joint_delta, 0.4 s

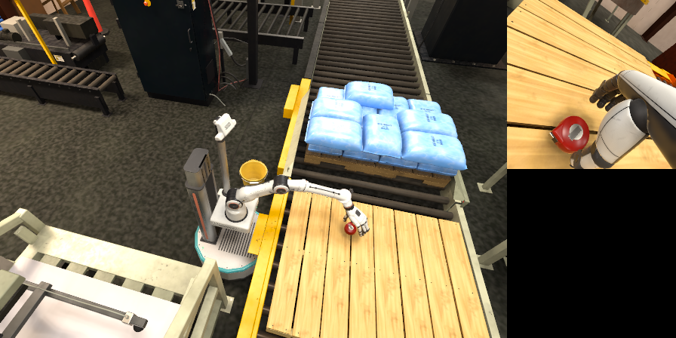R joints -10 52 55 -41 52 34, 889 94 671, 0 0 -100, 92 -38 0, 110, tips 21 1 176, 30 132 178, 6 132 178, -17 133 173, -39 135 152. Torso joints 232. Camera 460 -962 2328, -17 63 -76, 97 26 -1

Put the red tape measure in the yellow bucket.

R496500521488483531498t500501500i500501500m500500500r499500500l500498501
